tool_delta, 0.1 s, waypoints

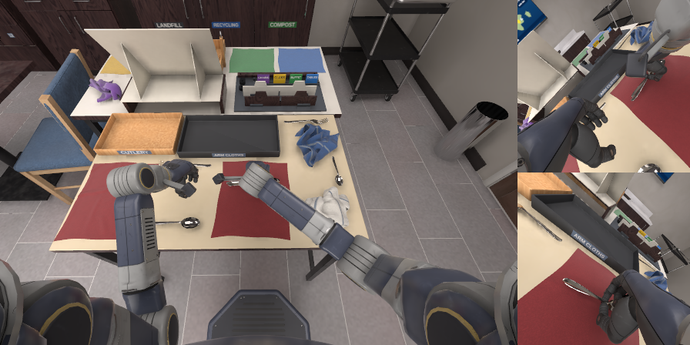R -21 676 405, 0 100 0, 1 0 100, 0, tips 18 40 105, 19 52 108, 7 45 64, -10 43 57, -22 41 52. L -212 594 345, 0 100 0, -25 0 -97, 41, tips 14 -19 124, 21 -75 125, 4 -75 125, -13 -75 122, -28 -77 110. Base. Head 0 56. Camera 706, 0 83 56, 100 0 0

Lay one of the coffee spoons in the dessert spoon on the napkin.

R506497504500500506501t500502499i500497499m500500500r500500500l501499501 L500500500500500500499t500500500m500501500r500500500l500502500 B500499500 E497499
